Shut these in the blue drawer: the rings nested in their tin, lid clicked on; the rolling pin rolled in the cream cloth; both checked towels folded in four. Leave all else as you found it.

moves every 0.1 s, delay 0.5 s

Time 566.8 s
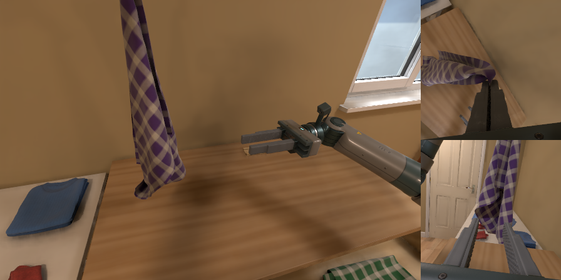C532 R524572358403500475475500597041e637588306 L475482353501582558518443580002e415463266 E494532

hold
hold
hold
hold
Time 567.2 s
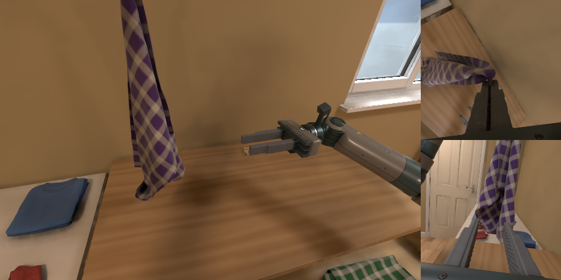C532 R524572358403500475475500597041e637588306 L475482353501582558518443580002e415463266 E494532

hold
hold
hold
hold
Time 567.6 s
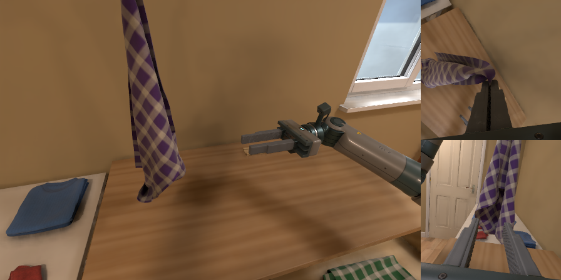C532 R524572358403500475475500597041e637588306 L475482353501582558518443580002e415463266 E494532

hold
hold
hold
hold
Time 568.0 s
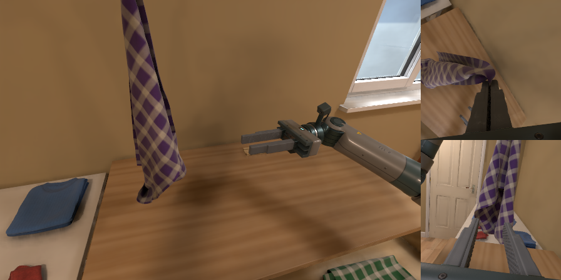C532 R524572358403500475475500597041e637588306 L475482353501582558518443580002e415463266 E494532

hold
hold
hold
hold
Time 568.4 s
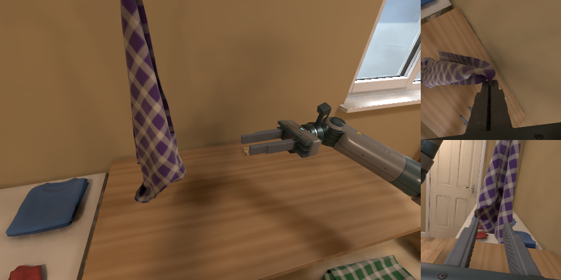C532 R524572358403500475475500597041e637588306 L475482353501582558518443580002e415463266 E494532

hold
hold
hold
hold
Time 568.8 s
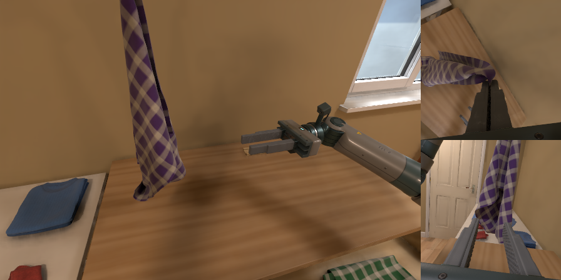C532 R524572358403500475475500597041e637588306 L475482353501582558518443580002e415463266 E494532

hold
hold
hold
hold
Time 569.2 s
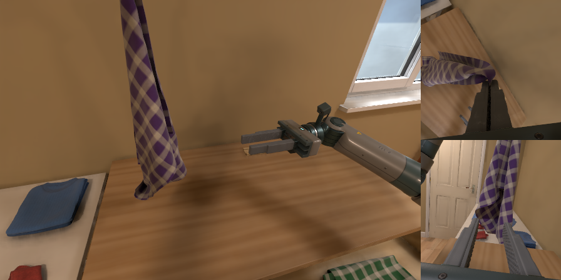C532 R524572358403500475475500597041e637588306 L475482353501582558518443580002e415463266 E494532

hold
hold
R496497498
R493494497500500500496
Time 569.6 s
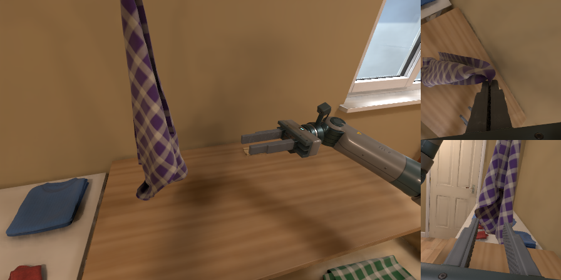C532 R524572358403500475475500597041e637588306 L475482353501582558518443580002e415463266 E494532

R486490496
R480486494500500500497
R474483493
R471480492
R469480492
R468480492500500500495
R467481491
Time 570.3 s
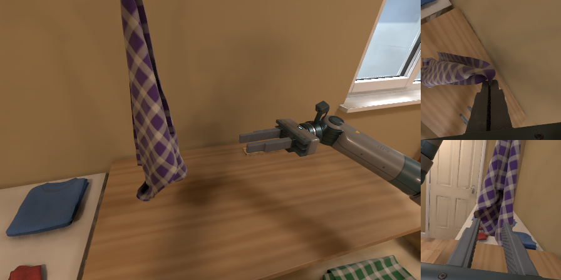C532 R522571358403500475475500597034e636588307 L475482353501582558518443580002e415463266 E494532

R466482491500500500497e486491516
R466483491
R465485490500500500497
R465487490
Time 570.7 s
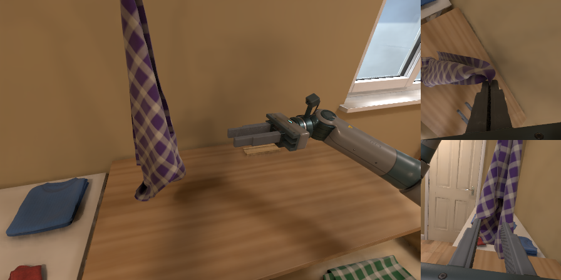C532 R511564355403500475475500597029e632586312 L475482353501582558518443580002e415463266 E494532

R465489490
R466491491
R468493491501500500497
R475494493
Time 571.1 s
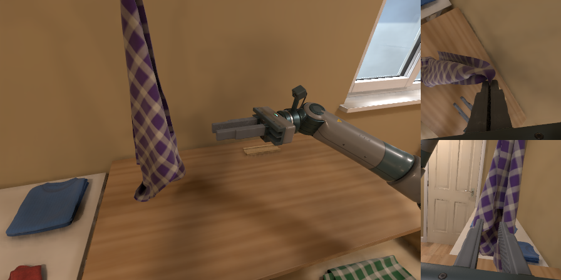C532 R501559353403500475475500597023e628583317 L475482353501582558518443580002e415463266 E494532

R482495494
R490497496500501500500
hold
hold
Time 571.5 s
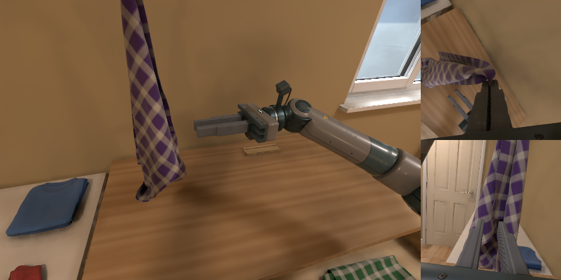C532 R490556350403500474474500597020e622582322 L475482353501582558518443580002e415463266 E494532

hold
hold
hold
hold
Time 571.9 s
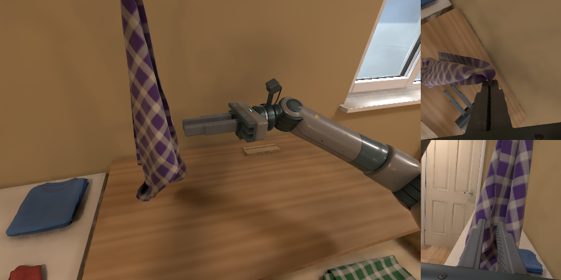C532 R485555349403500475475500597020e619581324 L475482353501582558518443580002e415463266 E494532

R498499499
R496499498
R492499497
R489499496
R488499496
R487499496
R487499496
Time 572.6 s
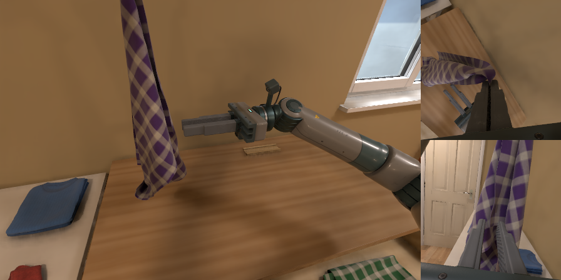C532 R485555349403500475475500597020e619581324 L475482353501582558518443580002e415463266 E494532

R487499496
R487500496
R487500496
R489500496
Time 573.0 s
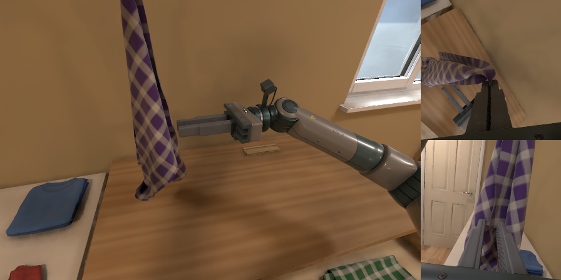C532 R482555348403500475475500597020e617581326 L475482353501582558518443580002e415463266 E494532

R492499496
R495499497
hold
hold
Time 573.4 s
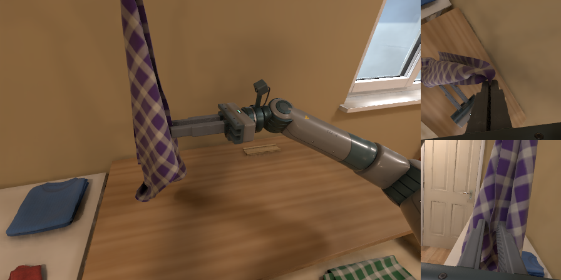C532 R478555348403500475475500597020e615581327 L475482353501582558518443580002e415463266 E494532

hold
hold
hold
hold
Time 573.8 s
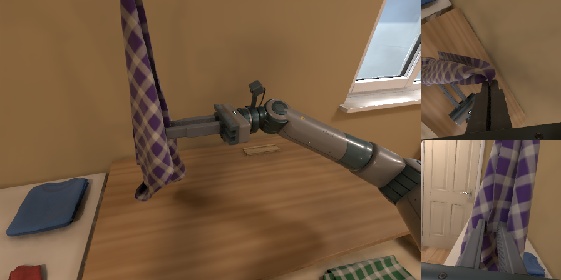C532 R476555347403500475475500597020e613580328 L475482353501582558518443580002e415463266 E494532

hold
hold
hold
hold
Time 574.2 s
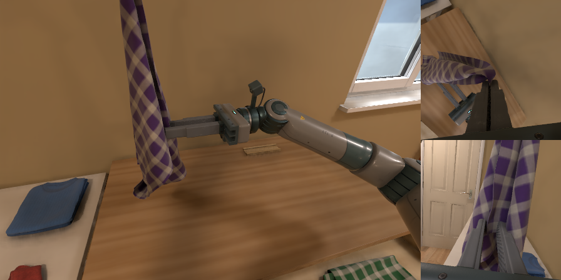C532 R475555347403500475475500597020e613580328 L475482353501582558518443580002e415463266 E494532

hold
hold
R499499499500500500494
R499499498
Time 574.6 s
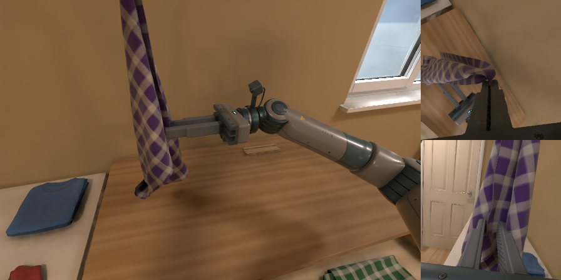C532 R475555347403500475475500597020e613580328 L475482353501582558518443580002e415463266 E494532

R498499498500500500491
hold
R498499498500500500497
R498499498
R498499497500500500495
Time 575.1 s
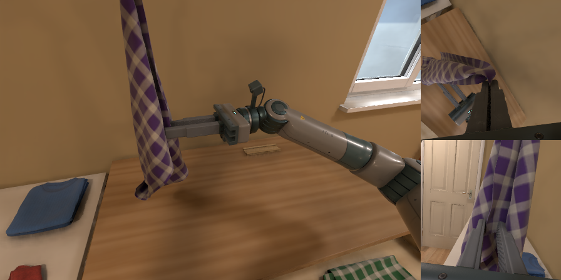C532 R475555347403500475475500597014e613580328 L475482353501582558518443580002e415463266 E494532

hold
hold
R499499498
hold
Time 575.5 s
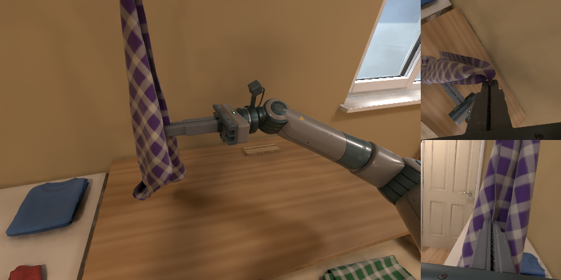C532 R475555347403500475475500597002e613580328 L475482353501582558518443580002e415463266 E494532

hold
hold
hold
hold
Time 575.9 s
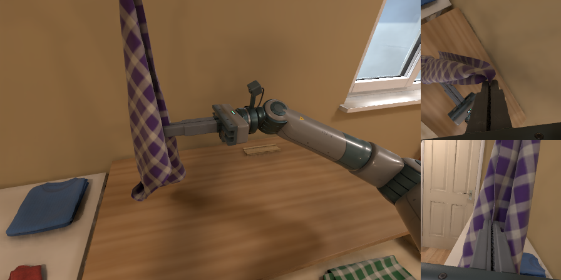C532 R475555347403500475475500597002e613580328 L475482353501582558518443580002e415463266 E494532

hold
hold
hold
R502499499
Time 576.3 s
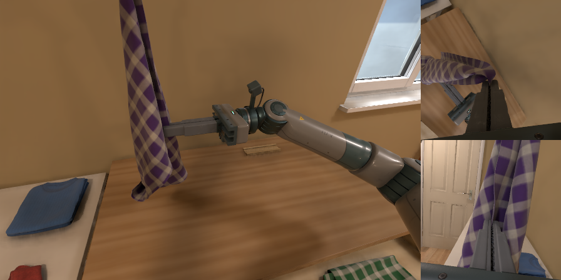C532 R475555346403500475475500597002e613580328 L475482353501582558518443580002e415463266 E494532

R505498500
R511497502e507499496
R516496503e509498495
R519495504e510498494
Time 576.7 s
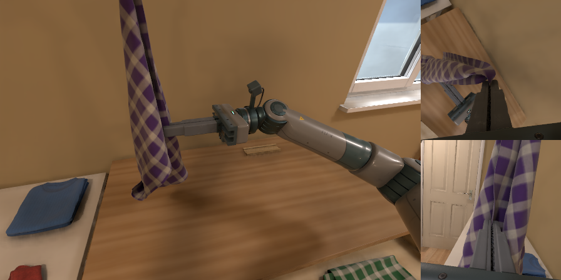C532 R475555346403500475475500597002e613580328 L475482353501582558518443580002e415463266 E494532

R521494504e511499493
R521494504e511499493
R521494504
R521494505
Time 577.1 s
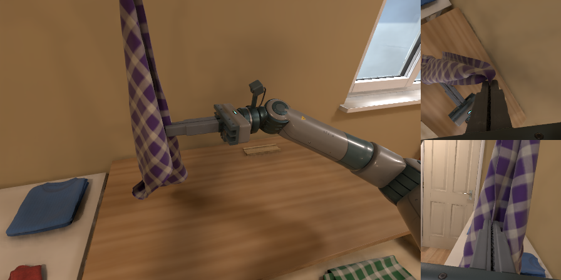C532 R476555347403500475475500597002e614580328 L475482353501582558518443580002e415463266 E494532

R520494505
R516495504
R512496502
R507498500
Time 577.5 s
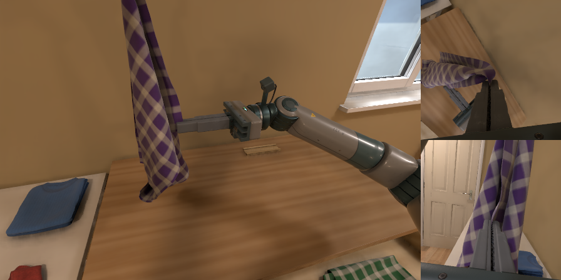C532 R484553349403500475475500597002e619579325 L475482353501582558518443580002e415463266 E494532

hold
hold
R499499499
hold
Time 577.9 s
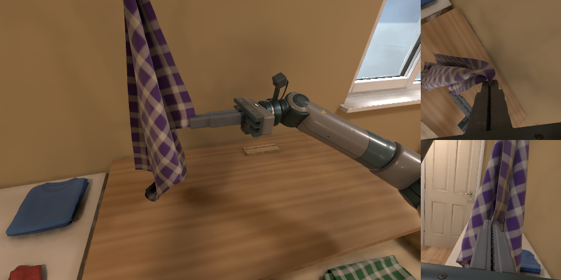C532 R490551351403500475475500597002e622579323 L475481353501582558518443580002e415463266 E494532

hold
hold
hold
hold
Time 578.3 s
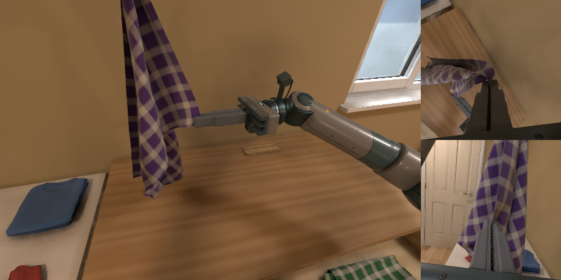C532 R492551351403500475475500597002e623579322 L475482353501582558518443580002e415463266 E494532

hold
hold
hold
hold
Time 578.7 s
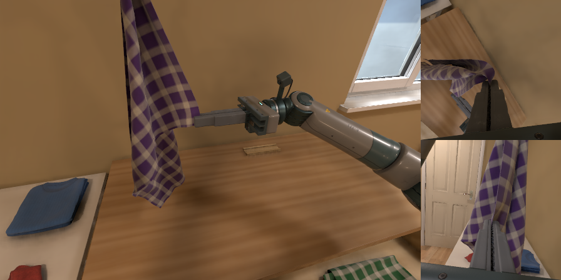C532 R492551351403500475475500597002e623579322 L475482353501582558518443580002e415463266 E494532

hold
hold
hold
hold
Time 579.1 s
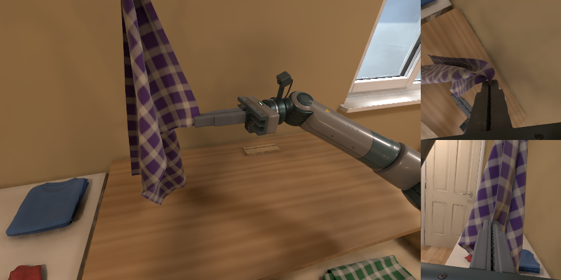C532 R491551351403500475475500597002e623579322 L475482353501582558518443580002e415463266 E494532

hold
hold
hold
hold
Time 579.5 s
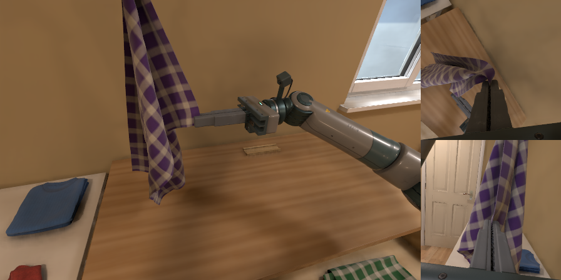C532 R491551351403500475475500597002e623579322 L475481353501582558518443580002e415463266 E494532

hold
hold
hold
hold
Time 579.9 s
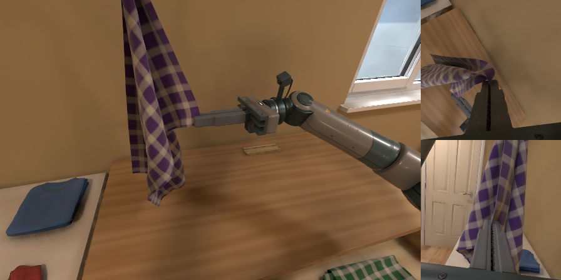C532 R491551351403500475475500597002e623579322 L475481353501582558518443580002e415463266 E494532

hold
hold
hold
hold
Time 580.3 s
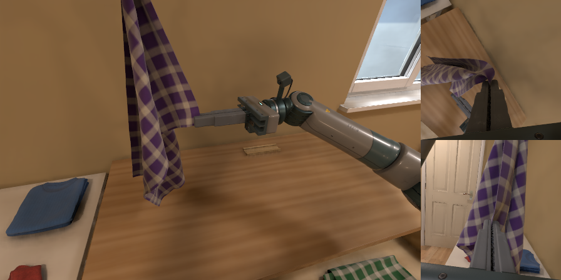C532 R491551351403500475475500597002e623579322 L475482353501582558518443580002e415463266 E494532

hold
hold
hold
hold
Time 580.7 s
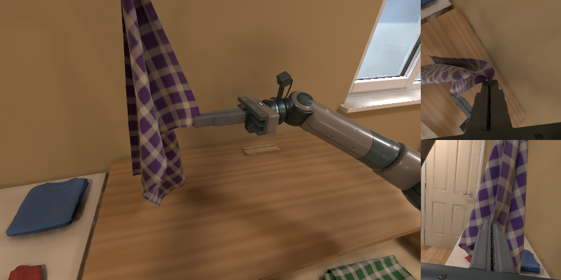C532 R491551351403500475475500597002e623579322 L475482353501582558518443580002e415463266 E494532

hold
hold
hold
hold
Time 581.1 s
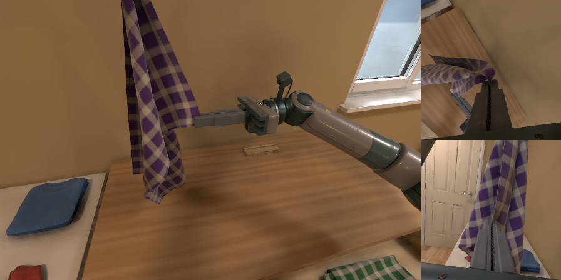C532 R491551351403500475475500597002e623579322 L475482353501582558518443580002e415463266 E494532

hold
hold
hold
hold
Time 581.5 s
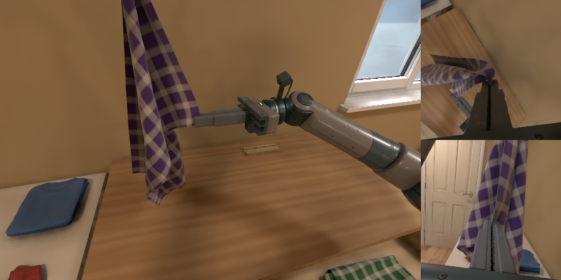C532 R491551351403500475475500597002e623579322 L475482353501582558518443580002e415463266 E494532

hold
hold
hold
hold
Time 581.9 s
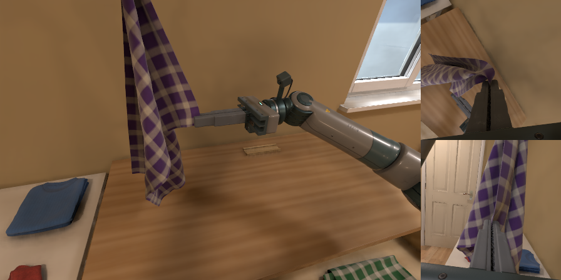C532 R491551351403500475475500597002e623579322 L475482353501582558518443580002e415463266 E494532

hold
hold
R499498498501500499500 L498499497
R501496498501500497500 L497499496499499500500
